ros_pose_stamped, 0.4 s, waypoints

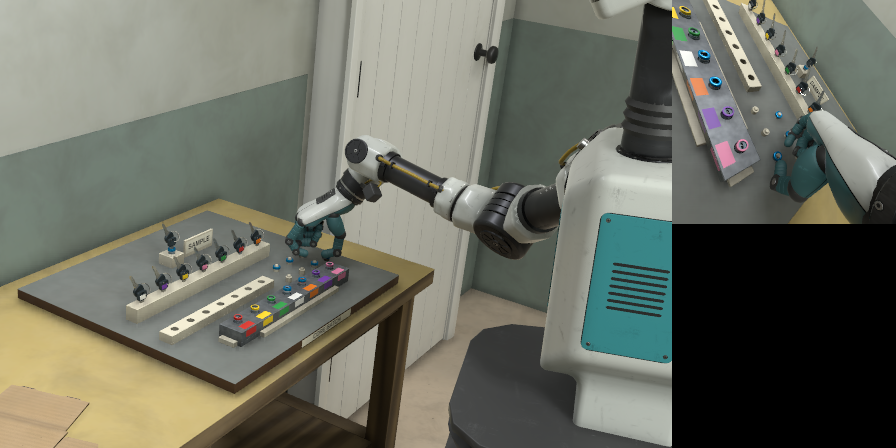R 511 -559 36, -1 0 -100, 94 33 -1, 12, tips 18 28 107, 17 66 108, 6 44 74, -10 40 66, -22 39 60. Base. Camera 79 1024 773, 23 -90 -38, -96 -28 9
pose: {position: {x: 0.5112, y: -0.5585, z: 0.0359}, orientation: {x: -0.578, y: -0.816, z: 0.002, w: 0.003}}
gripper: {position: 0.0118}
thumb: {thumb_x: 0.0178, thumb_y: 0.0279, thumb_z: 0.1067}
index: {index_x: 0.0174, index_y: 0.0658, index_z: 0.1076}
middle: {middle_x: 0.0065, middle_y: 0.0436, middle_z: 0.0741}
ring: {ring_x: -0.0100, ring_y: 0.0403, ring_z: 0.0657}
little: {little_x: -0.0217, little_y: 0.0392, little_z: 0.0595}
base: {forward: 0.0000, left: 0.0000, turn_left: 0.000}

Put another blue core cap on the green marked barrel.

pose: {position: {x: 0.5108, y: -0.5584, z: 0.0169}, orientation: {x: -0.578, y: -0.816, z: 0.003, w: 0.002}}
gripper: {position: 0.0120}
thumb: {thumb_x: 0.0177, thumb_y: 0.0278, thumb_z: 0.1067}
index: {index_x: 0.0172, index_y: 0.0657, index_z: 0.1075}
middle: {middle_x: 0.0065, middle_y: 0.0437, middle_z: 0.0739}
ring: {ring_x: -0.0100, ring_y: 0.0408, ring_z: 0.0653}
little: {little_x: -0.0210, little_y: 0.0392, little_z: 0.0589}
base: {forward: 0.0000, left: -0.0001, turn_left: 0.000}
